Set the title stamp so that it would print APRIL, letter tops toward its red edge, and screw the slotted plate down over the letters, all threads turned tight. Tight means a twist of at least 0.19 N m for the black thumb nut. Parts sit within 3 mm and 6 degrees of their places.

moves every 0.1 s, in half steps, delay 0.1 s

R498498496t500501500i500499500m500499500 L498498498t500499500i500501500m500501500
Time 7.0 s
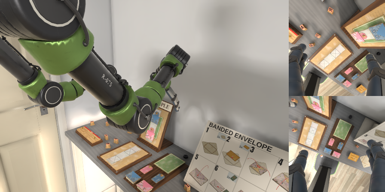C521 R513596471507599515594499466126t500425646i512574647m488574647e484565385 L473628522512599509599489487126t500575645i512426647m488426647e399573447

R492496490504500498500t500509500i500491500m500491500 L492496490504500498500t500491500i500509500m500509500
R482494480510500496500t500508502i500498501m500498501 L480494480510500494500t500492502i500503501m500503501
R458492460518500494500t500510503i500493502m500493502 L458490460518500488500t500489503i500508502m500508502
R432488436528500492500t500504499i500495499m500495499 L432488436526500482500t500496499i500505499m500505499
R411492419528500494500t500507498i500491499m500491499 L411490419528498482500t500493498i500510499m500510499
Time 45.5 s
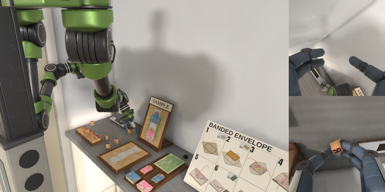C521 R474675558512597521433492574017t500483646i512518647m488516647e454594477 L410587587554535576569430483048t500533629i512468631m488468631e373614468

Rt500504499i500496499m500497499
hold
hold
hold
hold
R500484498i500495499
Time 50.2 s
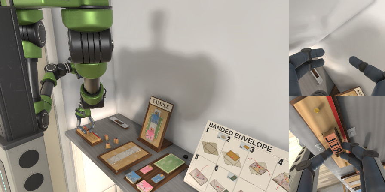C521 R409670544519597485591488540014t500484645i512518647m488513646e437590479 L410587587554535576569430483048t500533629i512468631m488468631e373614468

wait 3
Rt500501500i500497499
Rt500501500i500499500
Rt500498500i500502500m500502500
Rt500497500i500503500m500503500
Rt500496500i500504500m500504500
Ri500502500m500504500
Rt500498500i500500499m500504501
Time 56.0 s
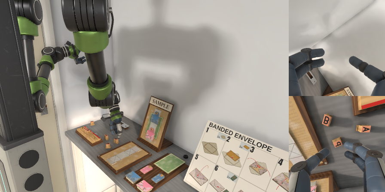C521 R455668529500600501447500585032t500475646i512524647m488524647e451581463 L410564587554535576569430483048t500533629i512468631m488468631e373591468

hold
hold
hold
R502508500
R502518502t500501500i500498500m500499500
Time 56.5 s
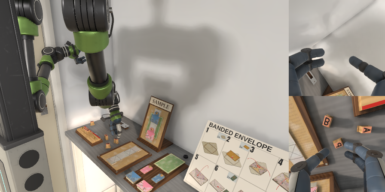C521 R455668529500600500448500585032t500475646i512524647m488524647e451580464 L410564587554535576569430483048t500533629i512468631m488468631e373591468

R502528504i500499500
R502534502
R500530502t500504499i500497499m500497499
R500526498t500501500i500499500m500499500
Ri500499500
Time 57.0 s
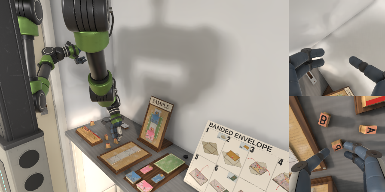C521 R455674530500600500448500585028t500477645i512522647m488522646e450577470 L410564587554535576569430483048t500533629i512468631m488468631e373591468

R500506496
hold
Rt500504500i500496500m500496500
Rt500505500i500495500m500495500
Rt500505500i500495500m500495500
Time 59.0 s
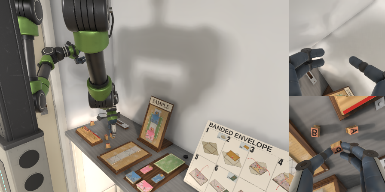C521 R447666531498599514480486597014t500484645i512517647m488513645e451583458 L410564587554535576569430483048t500533629i512468631m488468631e373591468

R432472510518586520500
R430474512514586522500
R428478513508586522500
R428484513498586520500
R428488515490586518500
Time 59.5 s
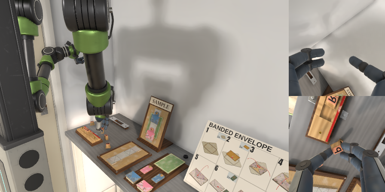C521 R432661535498597524546480587014t500484645i512517647m488513645e450586452 L410564587554535576569430483048t500533629i512468631m488468631e373591468

R428492517482586514500
R430498516474584510500
R434508516472580506500
R438518516474572504500
R454530512482550502500
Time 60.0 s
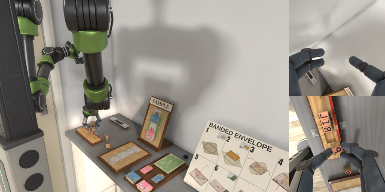C521 R417662538502600507589495545014t500484645i512517647m488513645e446582460 L410564587554535576569430483048t500533629i512468631m488468631e373591468

R472536510492528502500
R488530504498510500500
R496520502
hold
hold
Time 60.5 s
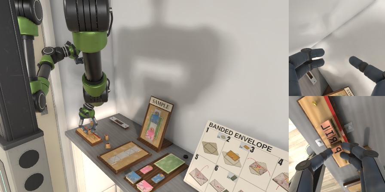C521 R413667540502600502594497534014t500484645i512517647m488513645e444578466 L410564587554535576569430483048t500533629i512468631m488468631e373591468

hold
R500500498
R500502498500500502500
R498502500
R498504502500500502500
R500506502500500502500
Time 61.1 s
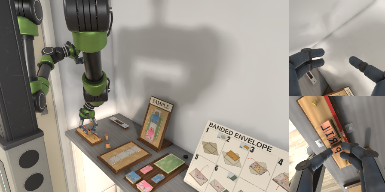C521 R413668540501600502594498534014t500484645i512517647m488513645e444577467 L410564587554535576569430483048t500533629i512468631m488468631e373591468

R500508500
R500510498
R498506498500498500500
R498504500500494500500
hold
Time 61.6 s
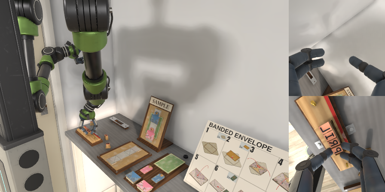C521 R412670541501600502594499535014t500484645i512517647m488513645e443576470 L410564587554535576569430483048t500533629i512468631m488468631e373591468

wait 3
Rt500501499i500497499
Rt500501500i500499500
Rt500498500i500502500m500502500
Rt500497500i500503500m500503500
Rt500496500i500503500m500504500
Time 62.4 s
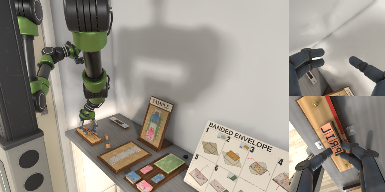C521 R412670541501600502593499536017t500482645i512519647m488514645e443575471 L410564587554535576569430483048t500533629i512468631m488468631e373591468

hold
Rt500498500i500501500m500503501
Rm500503501
R500490496t500497500i500502500m500505501
R500476496
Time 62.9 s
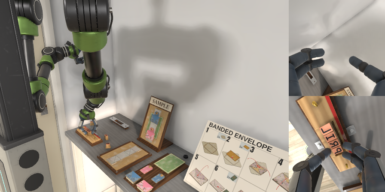C521 R412670541501600502593499536025t500478645i512521647m488519646e443575470 L410564587554535576569430483048t500533629i512468631m488468631e373591468

R508464498506510502500t500496500i500503500m500505500
R522456498516528506500
R540462492526548512500
R554472490530564518500
R564486490526574522500
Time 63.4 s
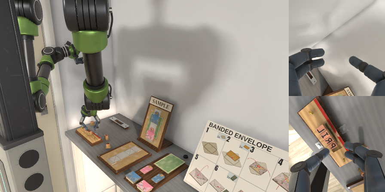C521 R418662541497599515599501513032t500475645i512524647m488524646e449586452 L410564587554535576569430483048t500533629i512468631m488468631e373591468

R568494494516580526500
R568502498498582524500
R566508500478580520500
R560510502462574516500
R554514502452566510500
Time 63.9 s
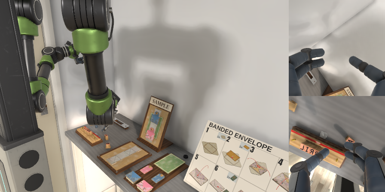C521 R432663540491599513588515454033t500474645i512524647m488524646e454590441 L410564587554535576569430483048t500533629i512468631m488468631e373591468

R542518502458552506500
R528524500470534502500
R514522496484518500500
R506514498
hold
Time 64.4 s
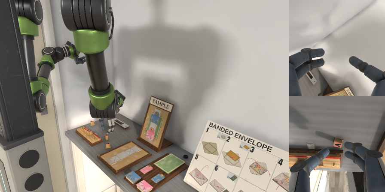C521 R438667540488599494572504431033t500474645i512524647m488524646e455587449 L410564587554535576569430483048t500533629i512468631m488468631e373591468

R500500498
hold
hold
R502508500
R502518502i500499499
R502528502500502498500t500504499i500496499m500498500
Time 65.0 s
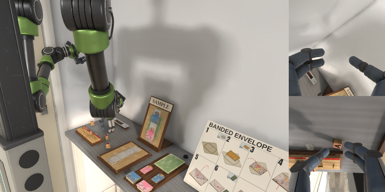C521 R439669541489599494572504431032t500474645i512524647m488524646e455587450 L410564587554535576569430483048t500533629i512468631m488468631e373591468

R502532502t500502500i500498500
R502530500t500502500i500498500
R500524500i500500501
R500514498
R500506498
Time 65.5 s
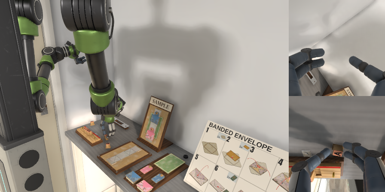C521 R439675541490599494572503431028t500477645i512522647m488522646e455586453 L410564587554535576569430483048t500533629i512468631m488468631e373591468

hold
Rt500504500i500495499m500497500
Ri500494499m500496500
Rt500504500i500494499m500496500
Rt500504500i500495500m500496500
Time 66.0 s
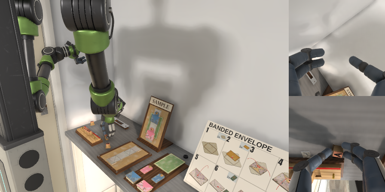C521 R439676541490599494572503430020t500481645i512517646m488519646e455586453 L410564587554535576569430483048t500533629i512468631m488468631e373591468

Rt500504500m500496500
Rm500496500
Rt500502499i500499499m500498499
Rt500502499i500499499
Rt500504499i500497499m500496499
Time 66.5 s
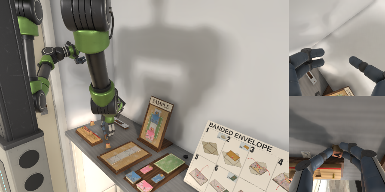C521 R439676541490599494572503431015t500483645i512513646m488518646e455586453 L410564587554535576569430483048t500533629i512468631m488468631e373591468

Ri500498500
hold
hold
hold
R500484498
R500470498502496500500
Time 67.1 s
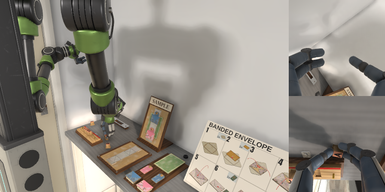C521 R439675541490599494572503431013t500484645i512512646m488518647e455586453 L410564587554535576569430483048t500533629i512468631m488468631e373591468

R496462496510476500500
R494464494518454500500
R490472492526434500500
R488480492528424498500
R486486494530418494500
